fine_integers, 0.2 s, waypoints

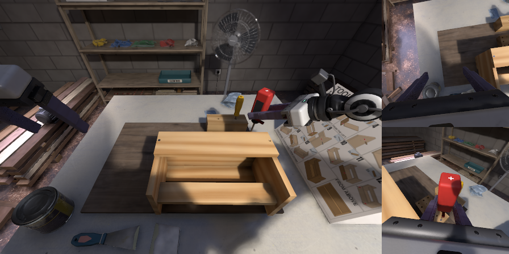R 574 -237 210, 63 53 -57, 64 -76 0, 42. L 414 325 290, 34 0 -94, 0 -100 0, 112. Base. Head 0 43. Camera 153 0 532, 73 0 -68, 0 -100 0
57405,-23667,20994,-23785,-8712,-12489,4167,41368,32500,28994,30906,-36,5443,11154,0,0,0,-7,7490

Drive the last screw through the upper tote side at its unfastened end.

57401,-23657,20398,-23887,-8706,-12515,3188,41331,32514,28981,30903,-5,5441,11154,8,0,0,18,7487
